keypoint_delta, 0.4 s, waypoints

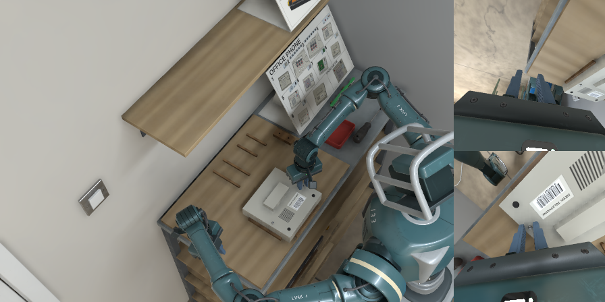R 144 1569 927, 0 100 0, -91 0 -42, 17. L -138 1491 639, 31 94 -15, 45 -1 89, 30. Base. Camera 1639, -6 82 57, 100 8 0

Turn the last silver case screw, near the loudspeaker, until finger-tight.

R499501498477500527526500477 L500500500 B500500500
